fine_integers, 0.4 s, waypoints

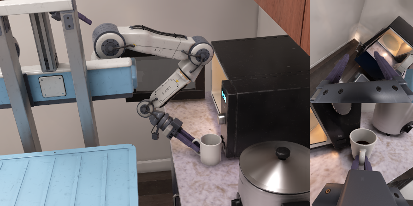R 199 -473 48, -40 -74 -55, -88 48 0, 14. L 628 -59 424, 31 -67 -67, -66 -67 36, 80. Camera -1044 -291 975, 87 -2 -50, -7 -100 -7
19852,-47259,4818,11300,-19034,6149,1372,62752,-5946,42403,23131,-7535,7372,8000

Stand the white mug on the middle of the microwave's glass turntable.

20392,-46243,6437,11307,-19022,6206,0,62720,-5954,42421,23130,-7533,7372,8000
